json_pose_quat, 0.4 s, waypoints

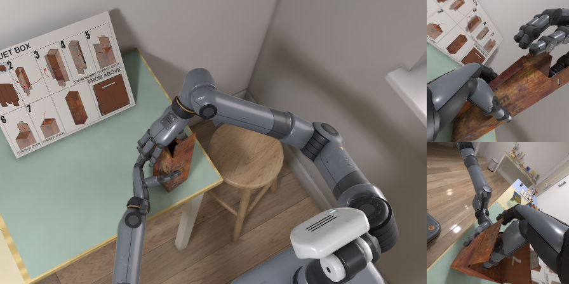R 536 33 264, 0 -1 -100, -15 99 -1, 96, tips 17 -11 122, 29 102 125, 6 102 125, -18 102 122. L 549 25 154, 17 -99 -1, -99 -17 -2, 74, tips 16 3 124, 27 -88 125, 6 -87 125, -16 -87 121. Base. Camera 35 371 1482, 33 -33 -88, -50 -85 13
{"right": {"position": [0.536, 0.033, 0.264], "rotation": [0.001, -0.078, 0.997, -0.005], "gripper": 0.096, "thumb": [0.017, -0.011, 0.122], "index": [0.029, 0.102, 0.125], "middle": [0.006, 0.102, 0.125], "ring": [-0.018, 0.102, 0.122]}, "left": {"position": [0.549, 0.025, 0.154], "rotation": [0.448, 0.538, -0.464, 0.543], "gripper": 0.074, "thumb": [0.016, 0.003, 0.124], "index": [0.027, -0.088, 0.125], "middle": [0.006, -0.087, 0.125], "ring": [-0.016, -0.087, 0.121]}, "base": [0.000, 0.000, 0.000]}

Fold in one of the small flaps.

{"right": {"position": [0.537, 0.059, 0.298], "rotation": [0.000, -0.084, 0.996, 0.003], "gripper": 0.092, "thumb": [0.017, -0.006, 0.124], "index": [0.028, 0.101, 0.125], "middle": [0.006, 0.101, 0.125], "ring": [-0.018, 0.102, 0.121]}, "left": {"position": [0.549, 0.024, 0.153], "rotation": [0.445, 0.534, -0.467, 0.546], "gripper": 0.058, "thumb": [0.016, -0.008, 0.126], "index": [0.027, -0.085, 0.126], "middle": [0.006, -0.080, 0.124], "ring": [-0.016, -0.082, 0.121]}}
